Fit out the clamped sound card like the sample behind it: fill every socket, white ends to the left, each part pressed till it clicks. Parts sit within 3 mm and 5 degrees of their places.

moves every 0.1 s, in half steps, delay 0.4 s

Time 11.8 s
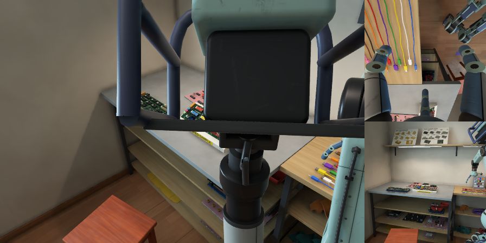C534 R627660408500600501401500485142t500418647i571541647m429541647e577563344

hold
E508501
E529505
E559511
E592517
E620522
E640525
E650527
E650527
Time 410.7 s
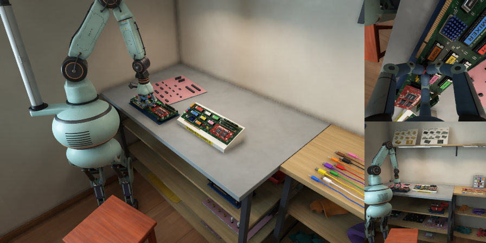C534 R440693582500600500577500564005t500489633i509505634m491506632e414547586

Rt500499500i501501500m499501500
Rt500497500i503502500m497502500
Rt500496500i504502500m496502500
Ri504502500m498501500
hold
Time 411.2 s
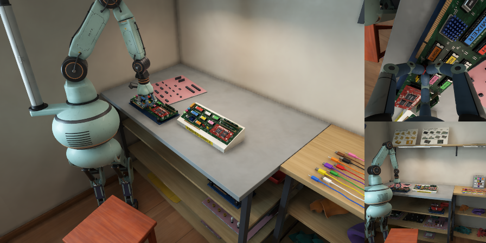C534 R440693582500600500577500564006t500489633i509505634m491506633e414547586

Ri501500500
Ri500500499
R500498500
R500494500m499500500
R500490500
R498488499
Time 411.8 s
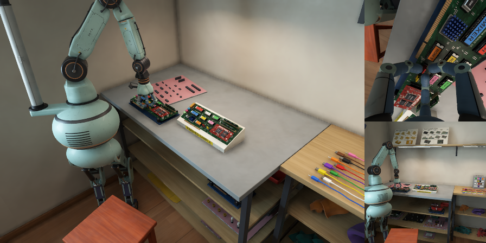C534 R440693582500600500577500564014t500485633i513508633m488507633e414547586

R495490496
R494494495
R495498496
hold
hold
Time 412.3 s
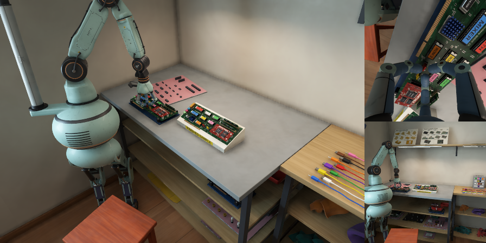C534 R440691582500600500577499564014t500485633i513508633m487507633e412546585

hold
Rt500505500i496497500m504498500
hold
Rt500505500i496497500m505498500
Rt500505500i495498500m505497500
Rt500505500i495498500m505497500
Rt500505500i495498500m505497500
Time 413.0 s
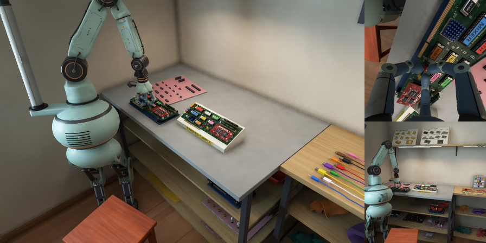C534 R439690582500600500577500564010t500488633i511506633m488507633e411545585

Rt500502498i497498498m503498498
Rt500504497i496497496m505497496
Ri495497496
hold
R500502500
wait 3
R500502500
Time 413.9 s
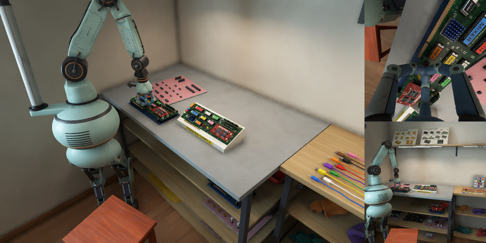C534 R439690582500600500577500564000t500493634i506504633m493504634e411545585

R500504500
R500508500
R500512500
R498514499t500504498
R498518499i496498498
R498520499t500503498
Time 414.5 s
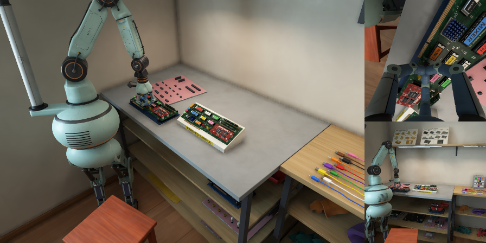C534 R439691582500600500577500564000t500493634i506504633m493504634e412546585

Ri496498499
hold
hold
R499508502t500501499i498499500m503498500
R499500502t500494500i504502501m497502501
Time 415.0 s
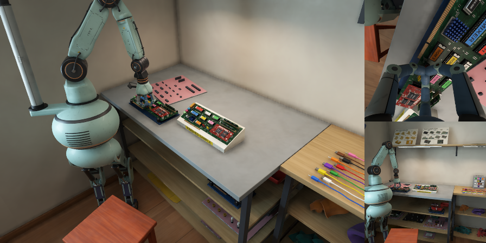C534 R439692582501600501577499564000t500494632i506504631m494504631e413546585

R500488500t500487501i510506501m490506501
R500474500t500486501i511507501m489507501
R499462502t500491500i508505501
R499460504
R500472523499502502500m498500500
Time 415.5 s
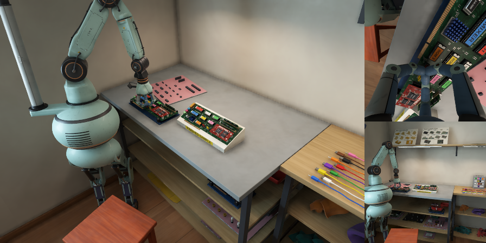C534 R439692582501600500577499564000t500492632i507504631m493504632e413546585

R501488546
R503496580500504500500t500501500i500499500
R503500607500508500500
R504500625500508500500
R503500632503508500500
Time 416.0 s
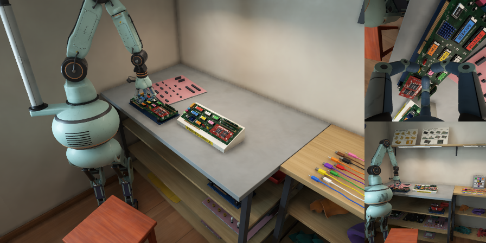C534 R439683584500600500577500563026t500478632i518511632m482511633e404541584

R502500634503508500500
R503500637502508501500
R504502635502510501500
R505504634503510500500
R504508615503506500500
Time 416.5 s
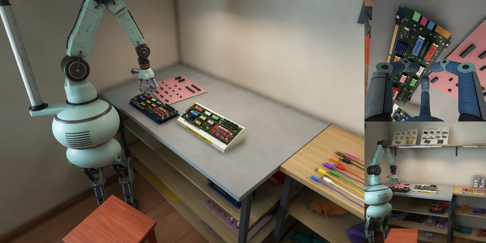C534 R440683613500600499581500558025t500479632i518510632m482510632e401544597

R502512591503504500500
R500514557503504500500
R500510527
R501506508
R500504503
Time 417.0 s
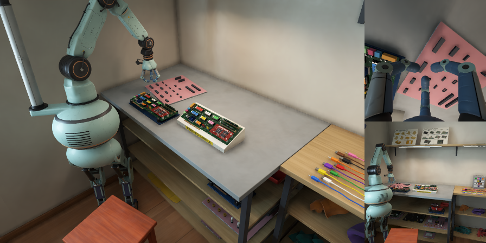C534 R441683648500600499585500552025t500479632i518510632m482510632e399553613

hold
hold
hold
R496510502
R494522505
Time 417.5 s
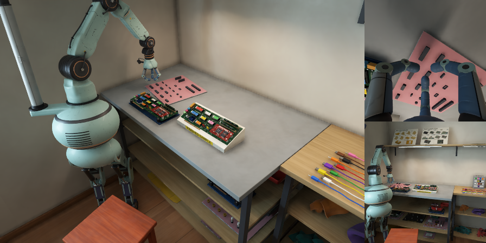C534 R441686656500600500586500550025t500479632i518510632m482510632e400556617

R490534507
R488540509
R490542507
R494538505
R498530503
R499520502
